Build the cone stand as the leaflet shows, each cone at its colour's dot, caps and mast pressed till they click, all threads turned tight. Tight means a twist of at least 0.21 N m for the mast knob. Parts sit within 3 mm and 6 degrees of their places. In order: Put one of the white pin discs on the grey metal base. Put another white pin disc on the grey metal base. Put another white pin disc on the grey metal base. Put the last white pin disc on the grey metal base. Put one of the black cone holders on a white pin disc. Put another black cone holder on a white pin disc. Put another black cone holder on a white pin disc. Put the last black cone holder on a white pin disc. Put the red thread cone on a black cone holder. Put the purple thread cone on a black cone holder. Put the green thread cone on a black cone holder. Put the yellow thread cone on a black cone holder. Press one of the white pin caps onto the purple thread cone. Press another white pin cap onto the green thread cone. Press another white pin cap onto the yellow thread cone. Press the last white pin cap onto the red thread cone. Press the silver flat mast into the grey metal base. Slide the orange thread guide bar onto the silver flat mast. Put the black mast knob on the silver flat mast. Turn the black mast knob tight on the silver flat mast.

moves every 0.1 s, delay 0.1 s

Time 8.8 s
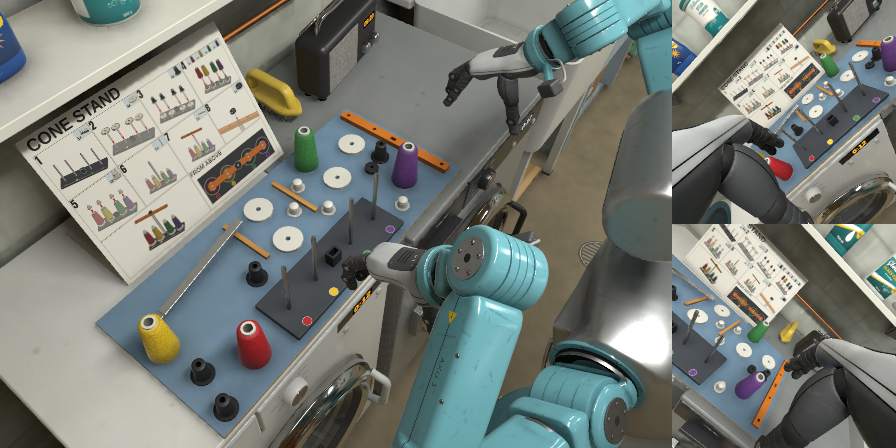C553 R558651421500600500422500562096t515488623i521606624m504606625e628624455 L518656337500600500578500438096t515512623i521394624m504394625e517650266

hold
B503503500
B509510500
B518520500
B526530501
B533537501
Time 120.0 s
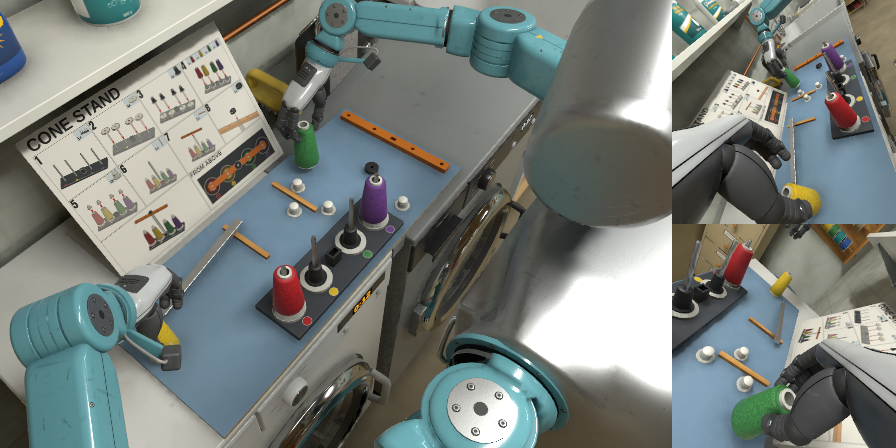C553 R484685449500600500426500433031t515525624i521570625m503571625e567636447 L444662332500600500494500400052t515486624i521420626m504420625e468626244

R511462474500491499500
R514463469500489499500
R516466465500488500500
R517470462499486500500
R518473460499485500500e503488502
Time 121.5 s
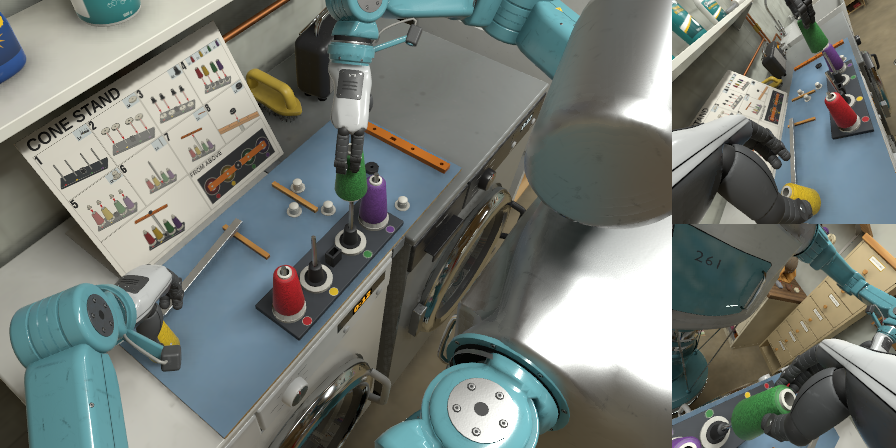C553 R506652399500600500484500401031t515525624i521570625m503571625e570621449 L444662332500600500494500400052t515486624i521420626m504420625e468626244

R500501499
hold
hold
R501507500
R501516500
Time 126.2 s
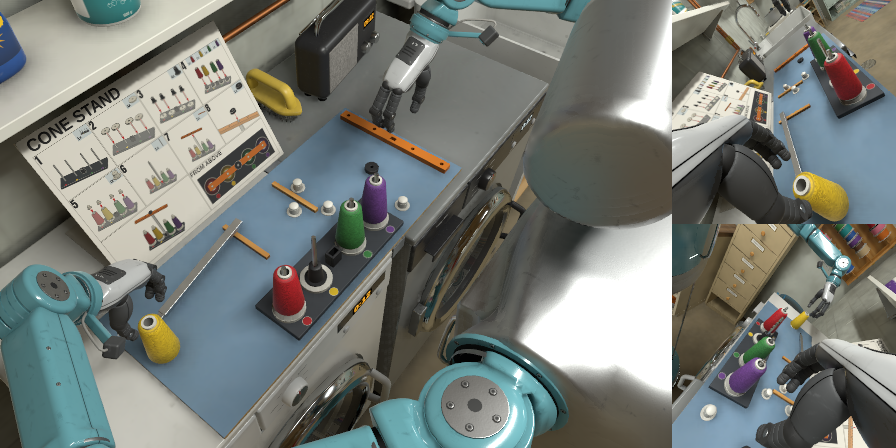C553 R528663435500600500423500436051t515514624i522580625m504580625e615626457 L429681347500600500469500405052t515486624i521420626m504420625e458633266

R517499530500518500500
R516499527500517500500
R515499524500515500500
R512500520500513500500
R509500516501510500500
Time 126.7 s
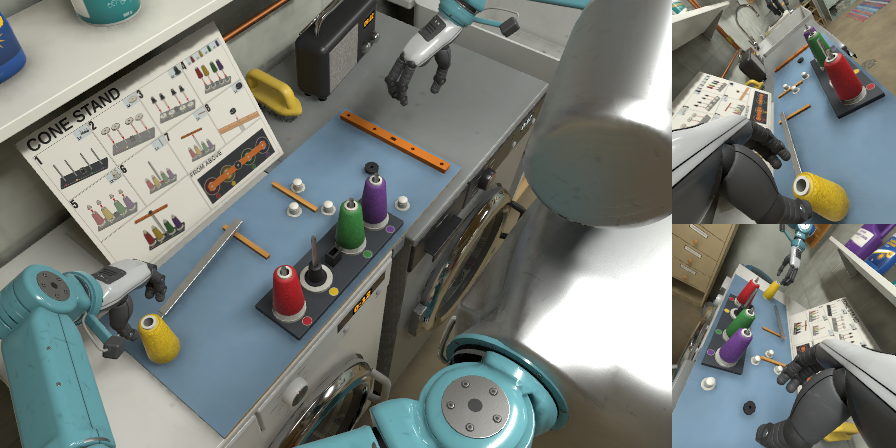C553 R537662449500600500408500462051t515514624i522580625m504580625e628626454 L429681347500600500469500405052t515486624i521420626m504420625e458633266

R506500510501506500500
hold
hold
R500500500
hold
L500501500
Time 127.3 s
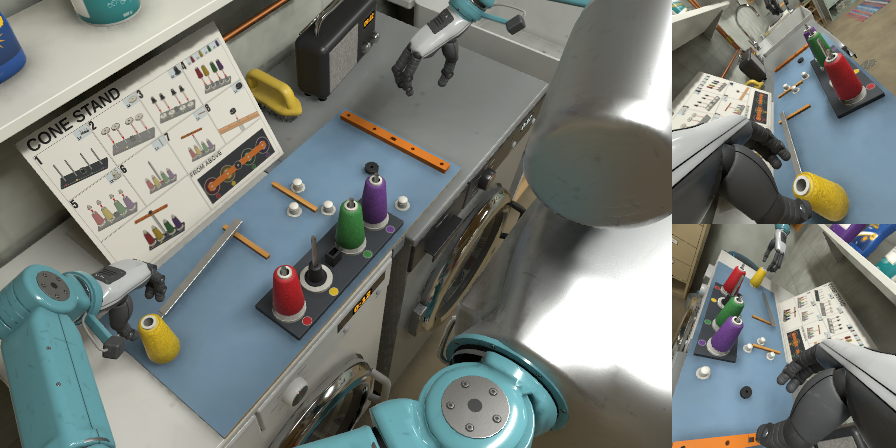C553 R540662454500600501404500471051t515514624i522580625m504580625e632626452 L429681347500600500469500405052t515486624i521420626m504420625e458633266

L500508500500501500500
L501516500e500502501
L501519500
L500518499
L500515499
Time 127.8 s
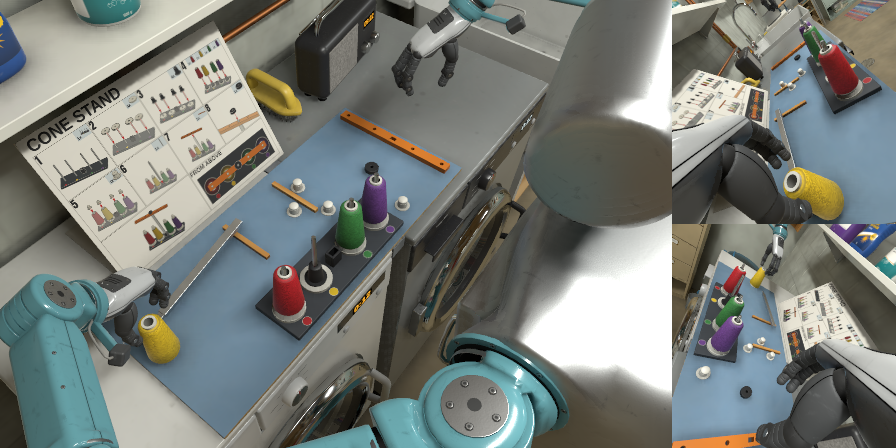C553 R540662454500600501404500471051t515514624i522580625m504580625e632625452 L429687347500600500469500405052t515486624i521420626m504420625e458634266

L500510500
L500505500
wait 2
L500500500
hold
Lt500493500i500506500m500505500
Lt500487500i500511500m500511500
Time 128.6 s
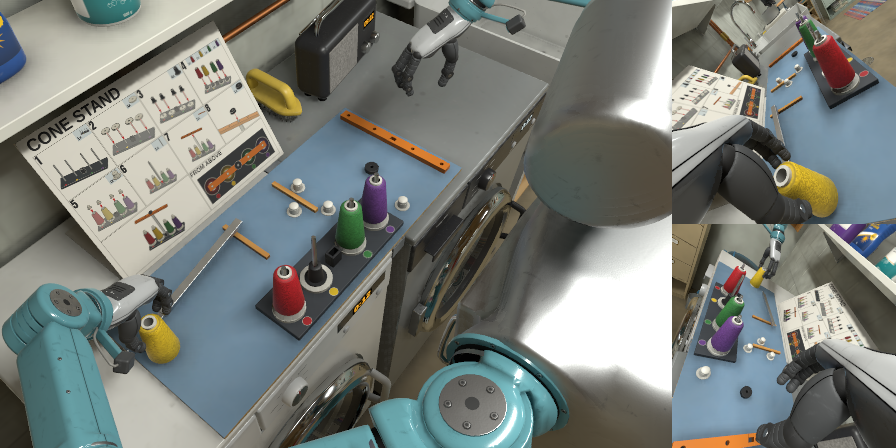C553 R540662454500600501404500471051t515514624i522580625m504580625e632625452 L429691347500600500469500405052t515486624i521420626m504420625e458636267

Li500512500m500512500
Lt500497500i500502500m501500500
Lt501493499i500503499m501500500
Lt501487497i500507498m500501499
Lt501485496i500510497m500504498
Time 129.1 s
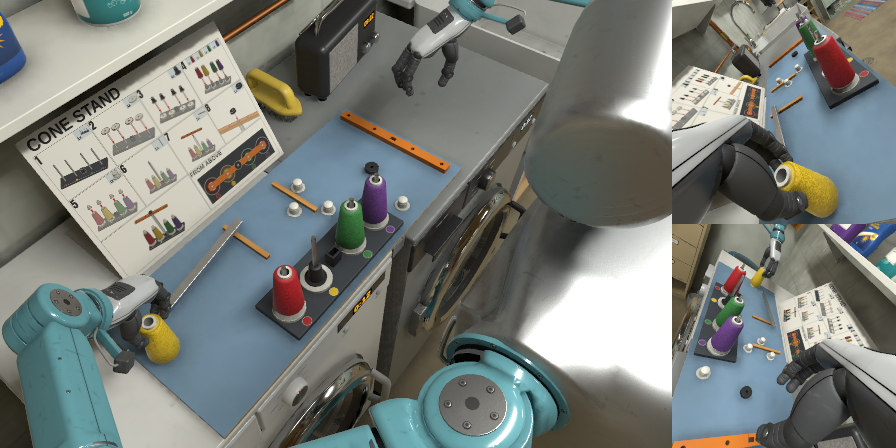C553 R540662454500600501404500471051t515514624i522580625m504580625e632625452 L429691347500600500469500405035t515477625i521428626m504427625e458636267

Lt501485496i499512497m500506498
L501495501m500506499
L502487501500501500500
L506477503500503500500i500511498m500505499
L512468506500504500500
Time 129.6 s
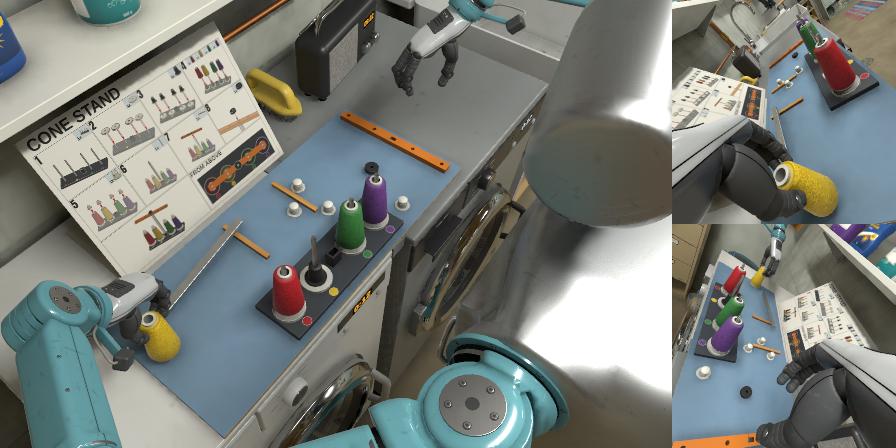C553 R540662454500600501404500471051t515514624i522580625m504580625e632625452 L429689347500600500468500405031t515475624i521429625m504429625e458635266

L518461510500506500500
L524458513500509500500
L530459516500511500500e496485511
L534462519500513499500e496484514
L538468520500514499500
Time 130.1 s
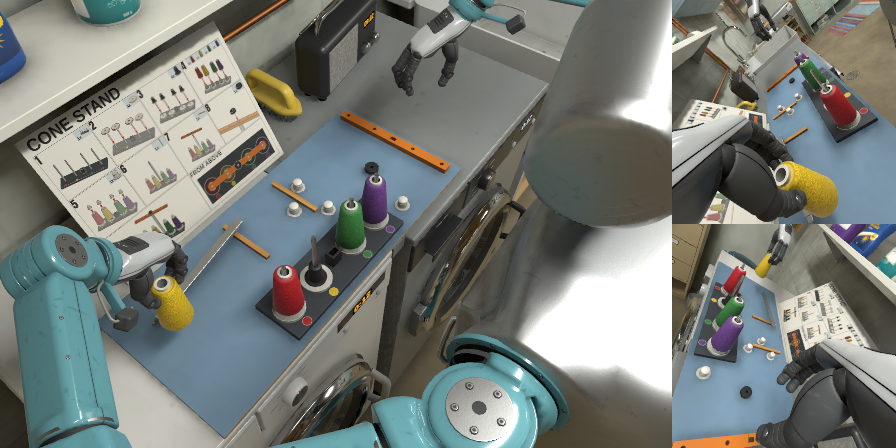C553 R540662454500600501404500471051t515514624i522580625m504580625e632625452 L440669352500600500456500410031t515475624i521429625m504429625e457629269

L541473522500516500500
L543477523500517500500
L544481523500518499500
L544484524500519499500e497492532
L544487524500519500500e499491533
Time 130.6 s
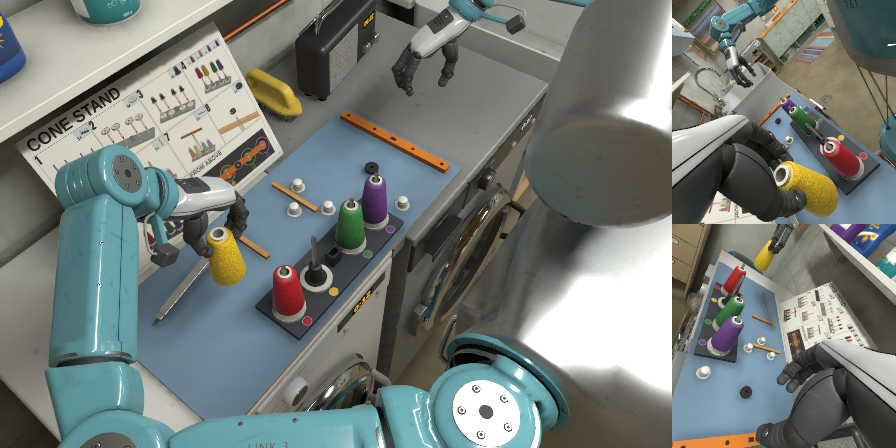C553 R540662454500600501404500471051t515514624i522580625m504580625e632625452 L461656363500600500432500427031t515475624i521429625m504429625e455624280

L544490523500519500500e500494536
Re500497500 L543492522500518499500e502495537
L538496520500516499500
L531497517500514500500
L522502512500510500500
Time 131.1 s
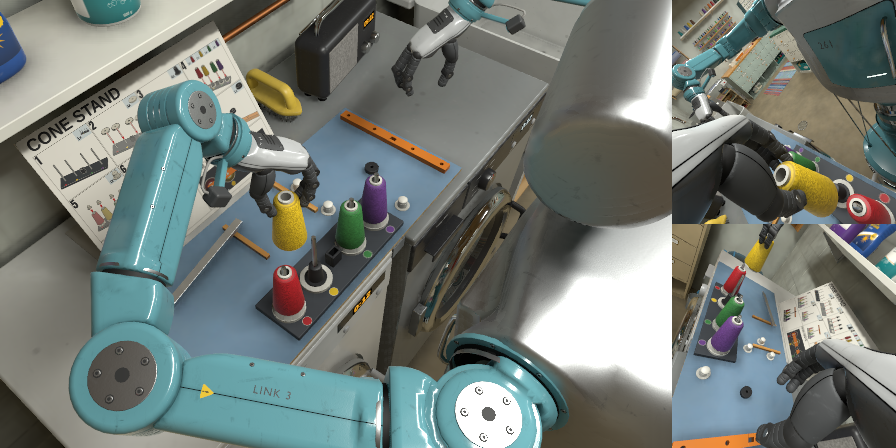C553 R540662454500600501404500471051t515514624i522580625m504580625e632625452 L484651375500600500412500453031t515475624i521429625m504429625e455621299

L513505507501507500500
L507506504
L503503501500502500500
hold
hold
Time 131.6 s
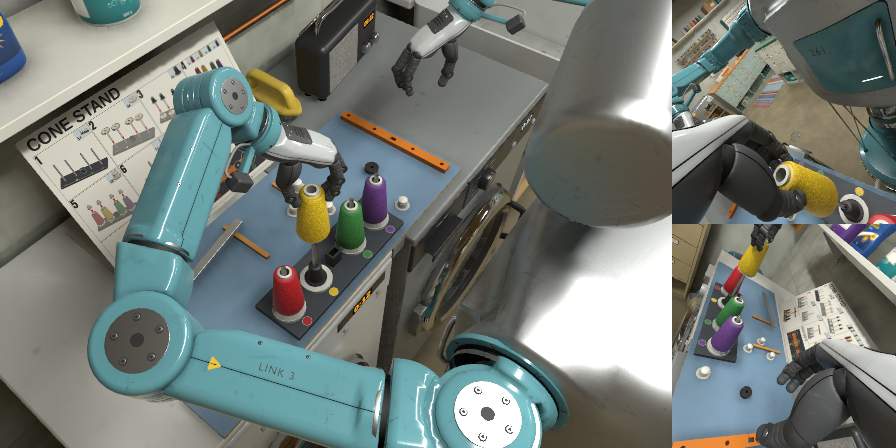C553 R540662454500600501404500471051t515514624i522580625m504580625e632625452 L491652378500600500407500463031t515475624i521429625m504429625e456622305

hold
L499508500501500499500
L499516499
L499525499501500499500
L500530499e499514495
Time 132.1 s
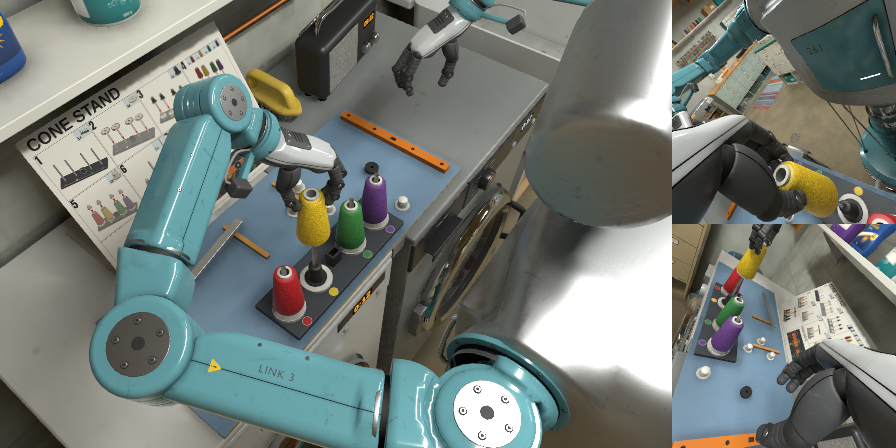C553 R540662454500600501404500471051t515514624i522580625m504580625e632625452 L490656378501600501407501464031t515475624i521429625m504429625e456624305

L500535500e499515494
L500536500e500516496
L500536500e501519498
L500533500e501516498
L500529500e501513498
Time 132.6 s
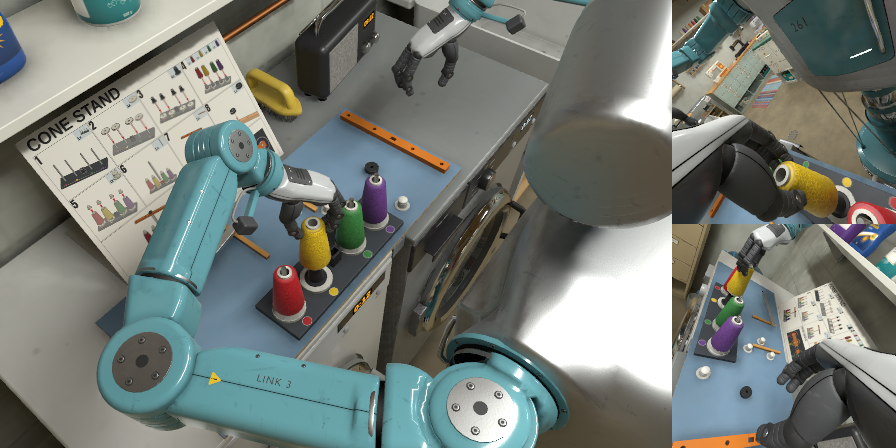C553 R540662454500600501404500471051t515514624i522580625m504580625e632625452 L490673378501600501407502464031t515475624i521429625m504429625e456632303

L499523500
L500515500
L500509500
L500504500
hold
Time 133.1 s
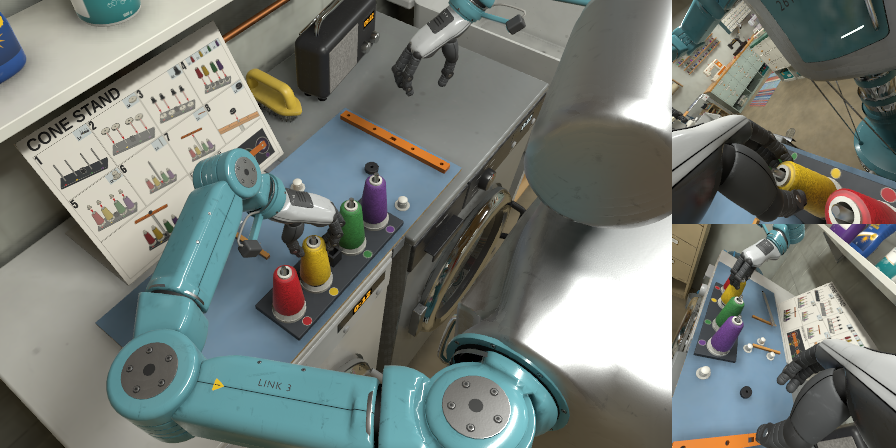C553 R540662454500600501404500471051t515514624i522580625m504580625e632625452 L490684378501600501407502464031t515475624i521429625m504429625e457638302

hold
L501500500t502489498i499508499m501504499
Lt501496500i500503500m500501500
Lt500501500i500499500m500499500
Lt500501500
Lt500501500i500498500m500498500
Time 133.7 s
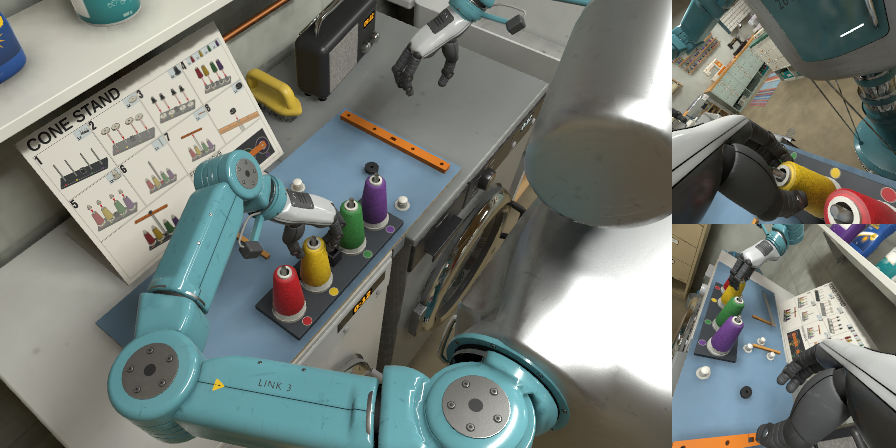C553 R540662454500600501404500471051t515514624i522580625m504580625e632625452 L490684378501600501407502464034t515477625i521428626m504428625e457638302

Lt500502500i500498500m500497500
Lt500506500i500494500m500494500
Lt500509500i500493500m500493500
hold
hold
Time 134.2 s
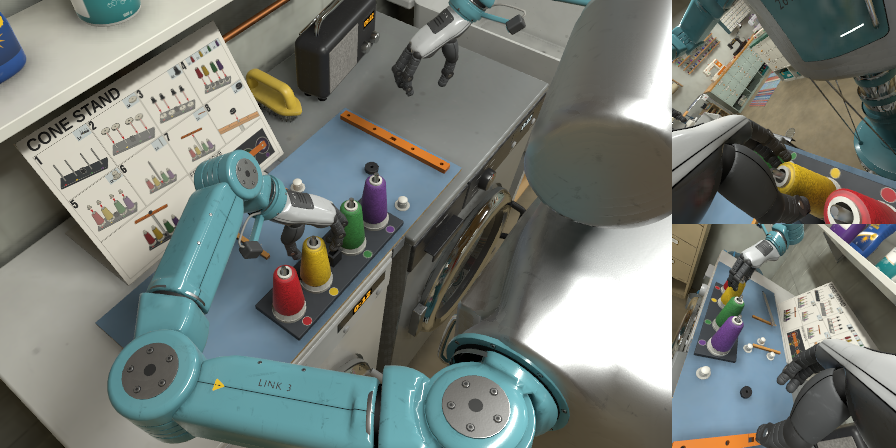C553 R540662454500600501404500471051t515514624i522580625m504580625e632625452 L490684378501600501407502464048t515484625i521421626m504421625e457638302

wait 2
L500499500
L500491502500499500500
L500483506500498500500
L502478517500493500500
L504479530500488500500
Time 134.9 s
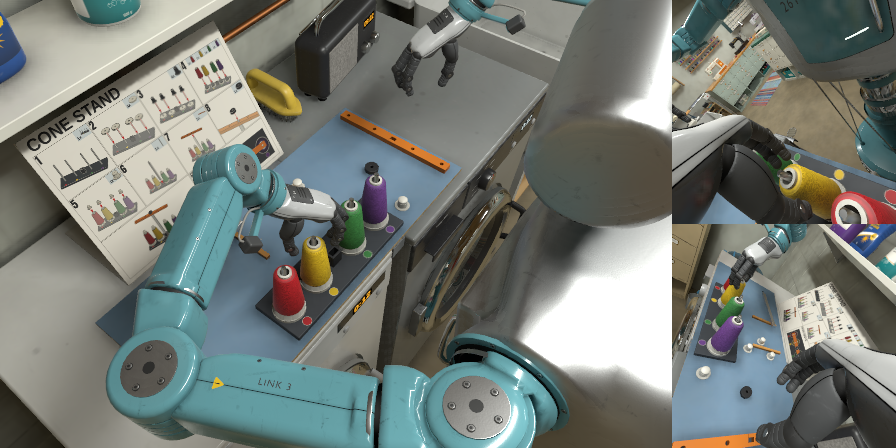C553 R540662454500600501404500471051t515514624i522580625m504580625e632625452 L490681379501600501407502462052t515487625i521420626m504420625e457636303

R500500501 L505486542499484500500
L506495549499482500500e510490534
L506506552500481501500e513494535
L506515551501481501500e515500535
L505527546500484500500
